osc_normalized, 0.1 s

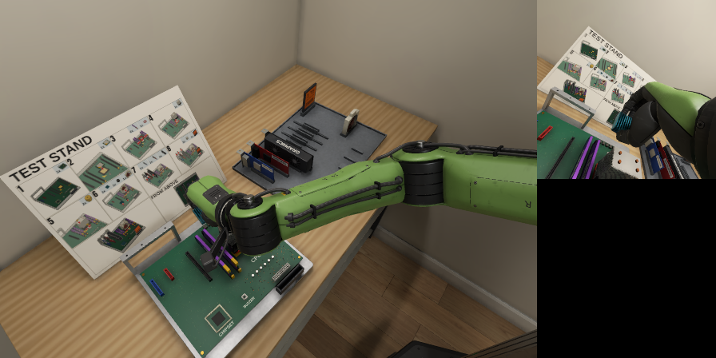R 438 -673 187, 3 -35 -94, 17 -92 35, 30, tips 15 24 124, 24 69 125, 6 69 125, -10 43 56. Base. Camera 500 -301 730, -32 -54 -78, -86 51 0

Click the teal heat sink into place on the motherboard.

[0.057, 0.126, -0.021, 0.068, -0.007, 0.008, 0.70, 0.000, 0.000, 0.000, 0.000, 0.000, 0.000, 0.000, 0.000, 0.000, 0.000, 0.000, 0.000, 0.000, 0.000, 0.000]
